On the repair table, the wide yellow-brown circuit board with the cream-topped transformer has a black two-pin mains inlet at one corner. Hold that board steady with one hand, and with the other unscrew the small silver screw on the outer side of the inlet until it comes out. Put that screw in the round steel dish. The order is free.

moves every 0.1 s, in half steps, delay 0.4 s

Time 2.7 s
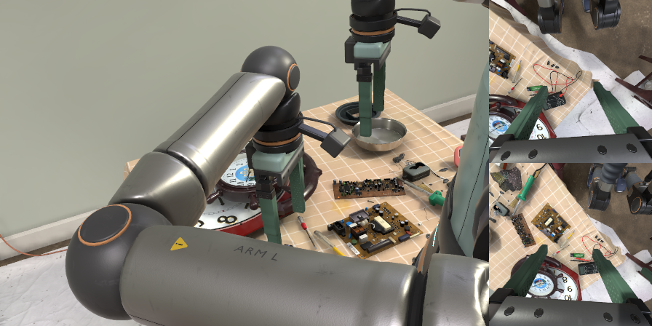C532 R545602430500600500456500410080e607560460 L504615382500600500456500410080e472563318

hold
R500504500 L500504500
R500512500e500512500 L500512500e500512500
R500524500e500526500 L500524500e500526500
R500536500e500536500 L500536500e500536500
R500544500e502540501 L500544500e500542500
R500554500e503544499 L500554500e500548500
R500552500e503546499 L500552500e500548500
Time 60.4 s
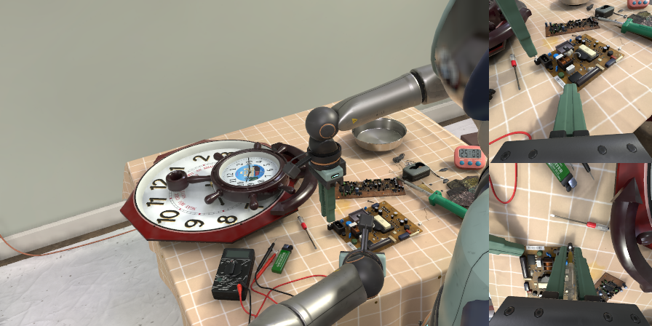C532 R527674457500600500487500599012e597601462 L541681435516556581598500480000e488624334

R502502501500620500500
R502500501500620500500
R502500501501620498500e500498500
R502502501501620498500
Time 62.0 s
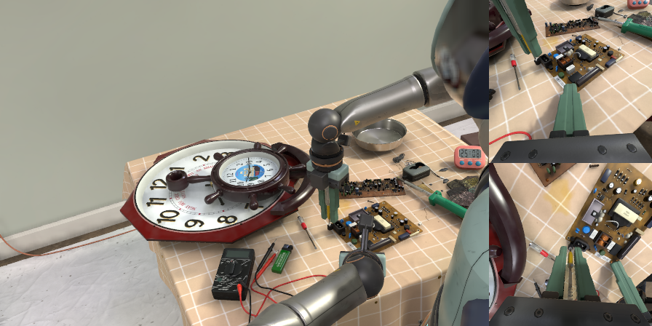C532 R528676457500600501576501435012e597602462 L540681435516556581598500480000e488624334

R497508501500378500500
R500508500498376499500
R500508500498374499500
R500508500500374500500e497496501
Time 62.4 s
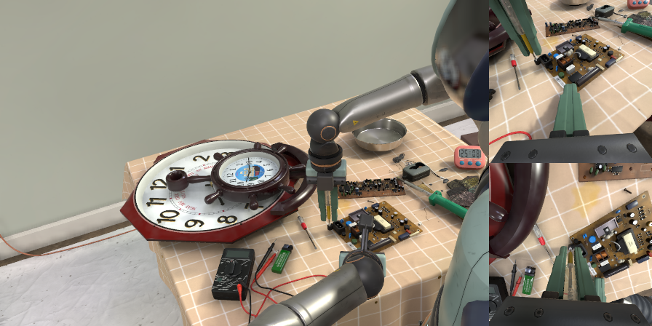C532 R528676457500600500600500499012e597601462 L540681435516556581598500480000e488624334

R500508500500376500500e495496502
R500508500500376500500e499500502
R500508500500376500500e500502500
R502508501500376500500e500500500
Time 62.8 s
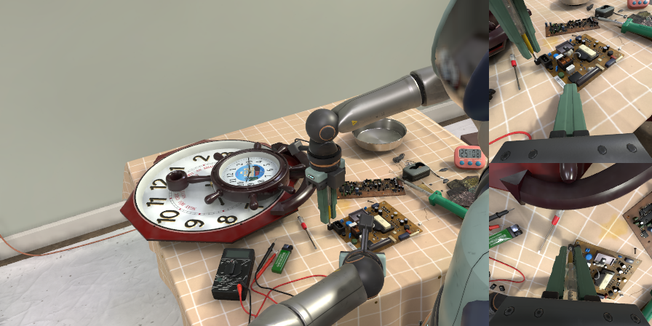C532 R527676457500600500563500578012e596601462 L540681435516556581598500480000e488624334

R502508501500374500500e500500500
R502508501500384500500e500502500
R502508501501426498500e500502500
R501508503501472498500e497502501
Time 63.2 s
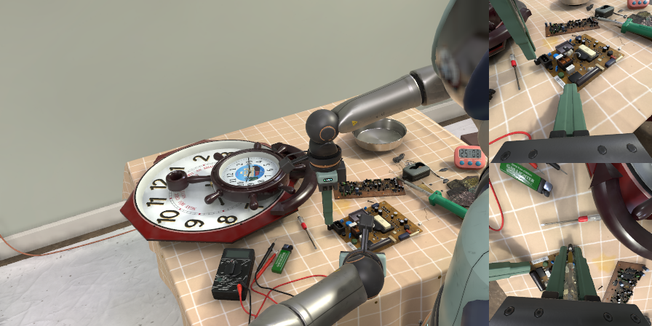C532 R527676457500600500478500598012e596601462 L540681435516556581598500481000e488624334

Re500500500
R501508503500496500500
hold
R501506503
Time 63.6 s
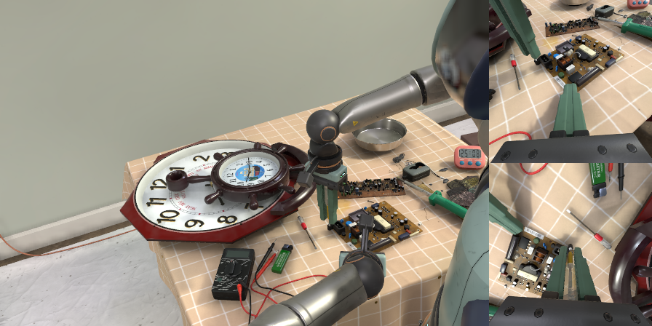C532 R527676456500600500424500565012e596601462 L541681435516556581598500480000e488624334

R501498503500502500500
R501490503500516500500
R501490503501556498500
R499496502501596498500
R499500502500614500500
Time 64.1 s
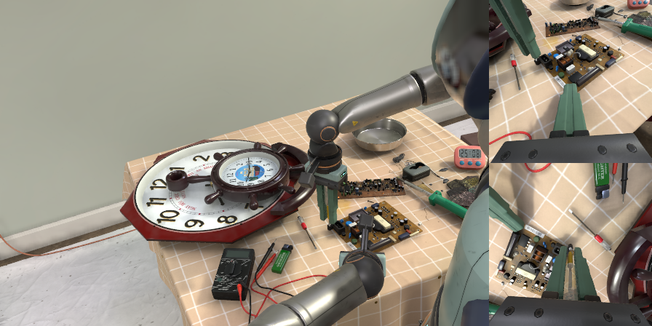C532 R527676456500600500424500564012e597601462 L540681435516556581598500480000e488624334

R497500503500618500500e500496500 Le501502503
R499502502500620500500
R499500502502620501500
R502502501500618500500
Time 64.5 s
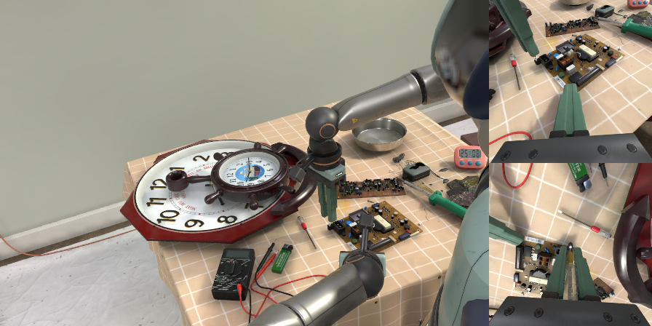C532 R527674457500600500465500594012e597601462 L540681435516556581598500480000e488624334

R501502503500620500500e501498498
R501502503500620500500
R502500501500620500500
R502502501501620498500
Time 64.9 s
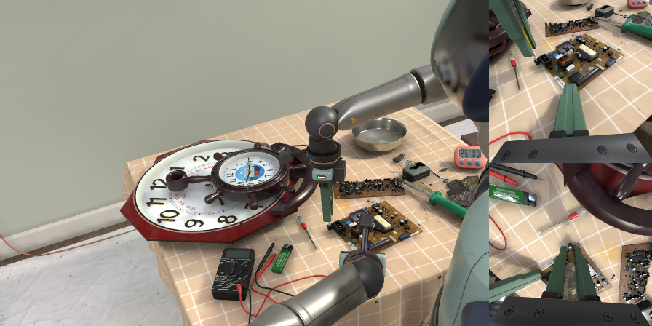C532 R527674457500600500551500586012e597601462 L541681435516556581598500480000e488625334

R502502501501622498500e498496499 Le501500503
R500502500500620500500
R498504499500612500500
R500508500500570500500
